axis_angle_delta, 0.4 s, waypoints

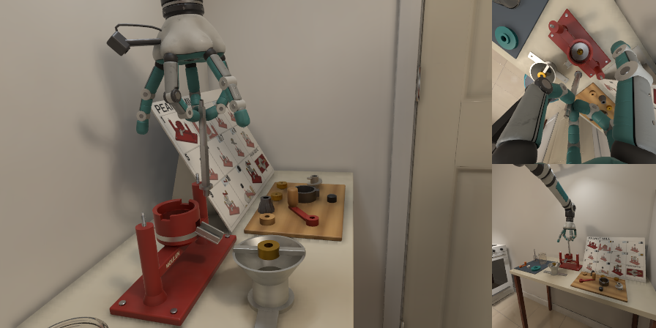R 651 -262 247, -5 8 -100, -53 -85 -4, 6, tips 0 -11 132, 89 -29 145, 4 6 129, -8 11 134, -89 -29 145. Base. Camera 624 274 320, -7 -96 -27, -99 9 -6

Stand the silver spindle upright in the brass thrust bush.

position: 5.4 1.1 0.9; rotation: 0.33 0.44 -0.83 2.4; gripper: 0.0; thumb: 0.0 0.4 -0.2; index: 0.0 -0.1 0.0; middle: -0.1 0.0 0.0; ring: 0.5 -0.8 -0.7; little: 0.0 0.0 0.0
